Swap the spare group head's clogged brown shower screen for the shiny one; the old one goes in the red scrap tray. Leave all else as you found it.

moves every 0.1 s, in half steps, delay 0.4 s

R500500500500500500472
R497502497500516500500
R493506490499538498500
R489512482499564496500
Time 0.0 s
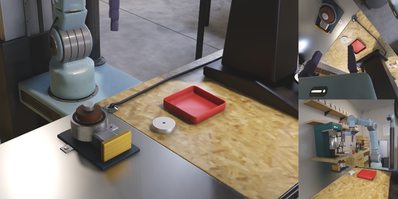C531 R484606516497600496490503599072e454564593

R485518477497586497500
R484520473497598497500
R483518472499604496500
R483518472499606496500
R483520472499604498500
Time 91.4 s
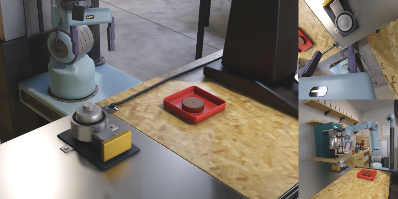C531 R466623503506596471408494460072e453563598

done
